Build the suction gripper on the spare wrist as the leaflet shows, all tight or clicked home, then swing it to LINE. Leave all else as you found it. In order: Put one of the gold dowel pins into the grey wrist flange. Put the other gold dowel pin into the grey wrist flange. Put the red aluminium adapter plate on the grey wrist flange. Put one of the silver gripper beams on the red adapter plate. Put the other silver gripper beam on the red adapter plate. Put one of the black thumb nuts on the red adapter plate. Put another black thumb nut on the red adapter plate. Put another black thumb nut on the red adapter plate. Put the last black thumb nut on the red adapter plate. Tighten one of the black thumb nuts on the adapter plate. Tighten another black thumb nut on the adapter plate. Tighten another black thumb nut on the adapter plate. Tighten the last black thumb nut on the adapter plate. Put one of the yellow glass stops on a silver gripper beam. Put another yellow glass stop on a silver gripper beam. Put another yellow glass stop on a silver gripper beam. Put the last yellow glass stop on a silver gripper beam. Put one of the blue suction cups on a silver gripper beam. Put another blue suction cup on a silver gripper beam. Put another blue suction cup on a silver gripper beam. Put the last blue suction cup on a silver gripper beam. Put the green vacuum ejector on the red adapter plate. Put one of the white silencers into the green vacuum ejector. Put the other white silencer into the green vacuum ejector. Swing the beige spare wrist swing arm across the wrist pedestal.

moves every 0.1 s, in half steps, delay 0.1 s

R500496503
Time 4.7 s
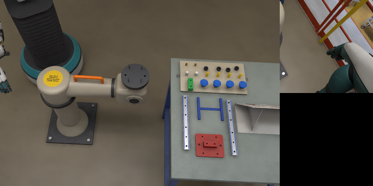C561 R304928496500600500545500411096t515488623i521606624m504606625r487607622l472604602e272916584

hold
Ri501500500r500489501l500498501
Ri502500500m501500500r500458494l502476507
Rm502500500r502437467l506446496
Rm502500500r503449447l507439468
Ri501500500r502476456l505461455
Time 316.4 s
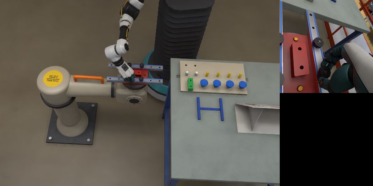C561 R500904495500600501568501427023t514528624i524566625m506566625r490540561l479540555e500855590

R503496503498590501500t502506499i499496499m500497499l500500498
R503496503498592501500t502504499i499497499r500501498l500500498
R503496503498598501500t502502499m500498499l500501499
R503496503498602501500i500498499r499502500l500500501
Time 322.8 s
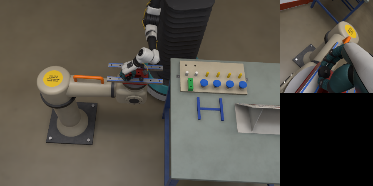C561 R500904494501600499400501500024t515527624i524566625m506566625r490543557l478542551e539863572

R504496502501600502500t501507499i500496499m500497499
R504496505501576502500t501509498i500495499m500496499r500501499l500501499
R504494505501540502500r500501498
Rt501507499
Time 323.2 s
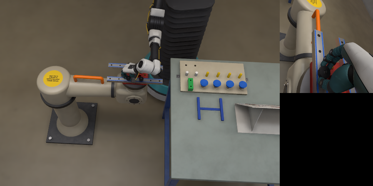C561 R500904494499600500418500557023t515528624i524565625m506566625r490543557l478541552e542851558

Rt500506499i499496499l500500499
Rt500505499i499497499m500497499
Rt500504499i499498499m500498499l501500500
R503496503499494498500t500501500i500499500m500499500l500500501
R503496503499486498500t500499500i500501500m500501500
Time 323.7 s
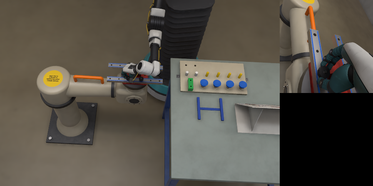C561 R500904494499600500419499559024t516527624i524566625m506566625r490543556l478542551e542851558

R503496503500458500500t500497500i500503500m500503500
R503496503500428500500t500496500i500504500m500504500
R503498503500406500500
R501496504500396500500
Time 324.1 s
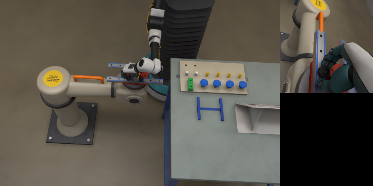C561 R501904495500600500404500528031t516524625i524570625m506570625r490543556l478542552e540861569

R501496504498390501500i500501500r500499502l500500501
R500496503498388501500r500499504l501498505
R501496502498388501500t499500500i499501500l501499504
R501496502500390500500r500498506
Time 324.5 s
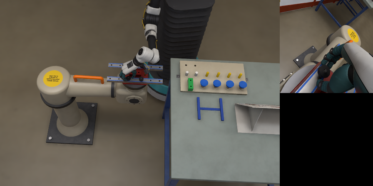C561 R501904495500600500411500455033t516523625i524571625m506571625r490542559l478540555e530870587

R501496502500390500500l501499503
R501494502499390498500r500499504
R501494502499390498500l500499503
R498496501499394498500r500500502
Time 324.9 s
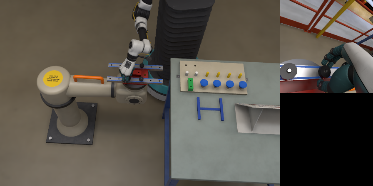C561 R501904495499600501466500406033t515523625i524571625m506571625r490540565l479539558e512867598

R498496501499398498500l500500501
R500496500500404497500
R502494499500406497500
R499494498500408497500
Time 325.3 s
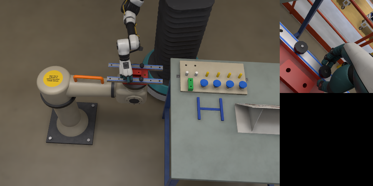C561 R501904495499600500534501406033t515523625i524571625m506571625r490540566l478539559e500858595

R499494498500408497500
R500494500502410499500
R502494499500414500500
R503494500500420500500t500506500i500495500m500495500
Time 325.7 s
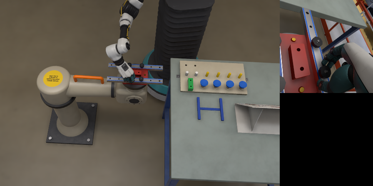C561 R500904495499600500583501444033t515523625i524571625m506571625r490540566l479539559e504851579

R504494502499438498500
R505494503500462500500i500495500m500495500
R501496504500488500500t500501500i500495500m500495500
R501494504501508502500t500506498i500498499m500498499
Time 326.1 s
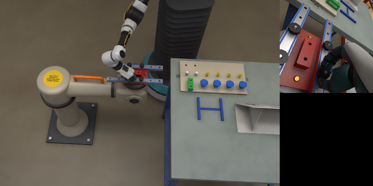C561 R500904494500600499597500478025t515526625i524567626m506566626r490540566l479539559e509845568

R501496504501536502500t501520494i499492497m500492496r500500498l500500498
R501496504500562500500t503531488i498487495m499487493r500500497l501500497
R501496504499580498500t504534486i498484495m499485493
R503494503499588498500t505533486m499484493r500500497l501501497
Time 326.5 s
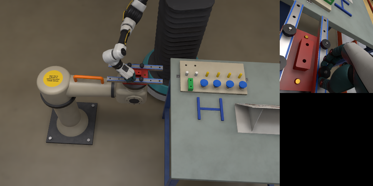C561 R500904495499600500587501451021t514529624i524565625m506565625r490540564l479539557e503852581

R504494505500590500500i497483494r500500497
R505494503498592501500t505531487i497484494l500500498
R504494502498592501500t505529488i497485495m500485494r500500497l500500498
R504494502497594500500t504528489l500500498
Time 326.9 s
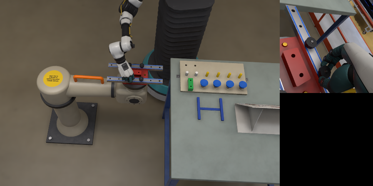C561 R500904495500600501542501409020t514530624i524565625m505565625r490540561l479540555e501858596

R504496502497596500500t504527490i498486496m501486495r500501497l500501498
R504496502498600501500t504526491m501487495l500501498
R504496502501606502500t504525491i498487496
R504496502501610502500t504523492r500501499l500501499
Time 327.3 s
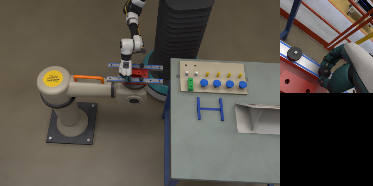C561 R500904495500600499477500403021t514530624i525566625m506566625r490541558l478541552e513867598

R503496500501612502500t504521493i497487496m499487495l500501499
R503496500501612502500i497488496r499501499
R504496502501610502500t503521493m500488495r499501499
R503496503501612502500m500489495
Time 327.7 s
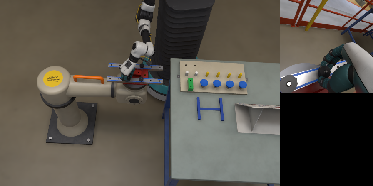C561 R501904495501600499417500444021t515530624i524566625m505565625r490542557l478542551e531870586

R503496503501612502500r500501499
R503496503503612500500t507523492m499488495
R503494503503608500500
R502494506503600500500t512524491i498488496m500486494
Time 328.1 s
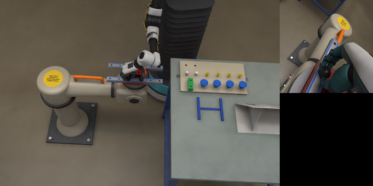C561 R501904494501600499401501517021t509530624i524565625m506566625r490543556l478542551e540860568

R504494505501574502500m500486494
R503494503501546502500t516524492m500488495
R503494503500522500500
hold
